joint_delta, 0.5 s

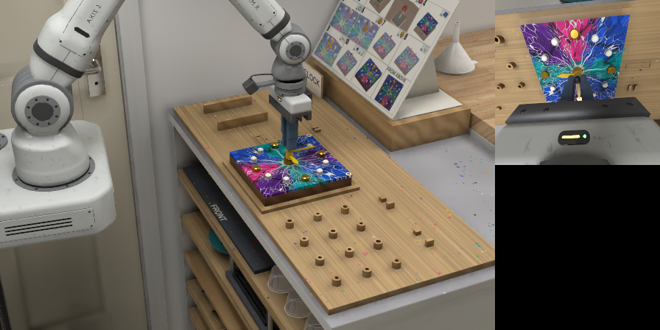R joints 1 31 111 0 39 -10, 554 -10 100, -1 0 -100, -16 99 0, 12. Torso joints 555. Base. Camera 115 -1494 952, 20 84 -51, 97 -24 -2

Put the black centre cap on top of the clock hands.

R500513501500487500488 B500500500
